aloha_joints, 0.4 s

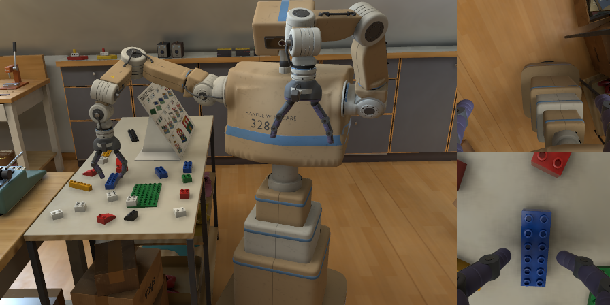R joints -8 112 -5 101 -69 17 -6, 282 -570 36, 0 0 -100, -38 93 0, 48, tips 0 -33 146, 0 32 146. L joints 155 -1 -129 77 -73 68 -114, 388 129 292, 0 0 -100, 0 -100 0, 126, tips 0 75 146, 0 -74 147. Torso joints 372. Base. Camera 1410 326 666, -86 -34 -38, -35 94 -3
[2.708, -0.023, -2.249, 1.341, -1.273, 1.182, -1.989, 1.00, 0.000, 0.075, 0.146, 0.000, -0.074, 0.147, -0.136, 1.947, -0.087, 1.768, -1.198, 0.303, -0.110, 0.38, 0.000, -0.033, 0.146, 0.000, 0.032, 0.146, 0.372, 0.000, 0.000, 0.000]

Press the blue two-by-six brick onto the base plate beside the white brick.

[2.708, -0.023, -2.248, 1.342, -1.274, 1.182, -1.989, 1.00, 0.000, 0.075, 0.146, 0.000, -0.074, 0.147, -0.168, 1.924, -0.085, 1.770, -1.173, 0.272, -0.105, 0.29, 0.000, -0.027, 0.146, 0.000, 0.025, 0.146, 0.372, 0.000, 0.000, 0.000]
